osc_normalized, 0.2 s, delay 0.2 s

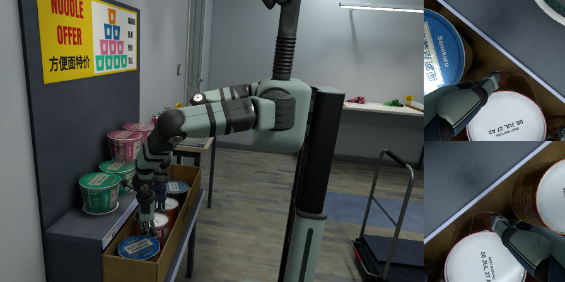R 479 76 153, -1 85 -53, -3 -53 -85, 29, tips 52 78 71, 28 112 89, 5 126 89, -18 116 88. L 478 102 158, -2 -84 -54, 5 -54 84, 28, tips 54 -76 72, 27 -111 91, 5 -124 92, -18 -110 93. Base. Camera 154 1096 773, 11 -95 -29, -99 -13 7

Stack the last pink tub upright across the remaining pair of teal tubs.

[0.000, 0.000, 0.000, 0.000, 0.000, 0.000, 0.69, -0.012, 0.006, -0.008, 0.000, 0.000, 0.000, 0.000, 0.000, 0.000, 0.000, 0.000, 0.000, 0.000, 0.000, 0.000, 0.000, 0.000, 0.000, 0.43, -0.006, -0.003, -0.002, -0.006, 0.008, 0.006, 0.000, 0.000, 0.000, 0.007, -0.002, 0.000, 0.000, 0.000, 0.000]
